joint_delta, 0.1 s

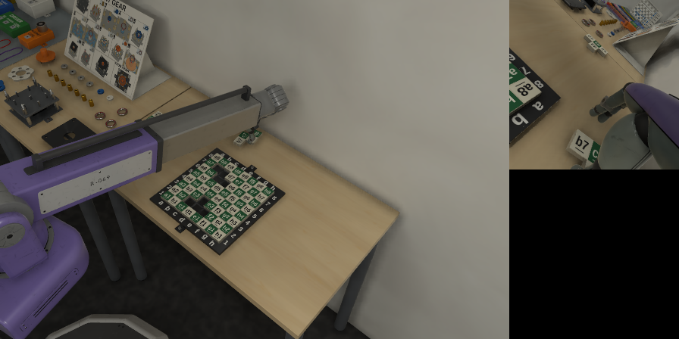R joints 17 78 306 37 -89 -108, 776 -108 840, 0 3 -100, 5 100 3, 67, tips 15 6 122, 24 88 123, 7 89 123, -8 31 78, -18 32 70. Torso joints 702. Base. Camera -172 -684 1907, 59 32 -74, 50 -87 2

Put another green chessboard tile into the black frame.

R500499507501501497501t500500499i500499500m500500500r500500500l501500500
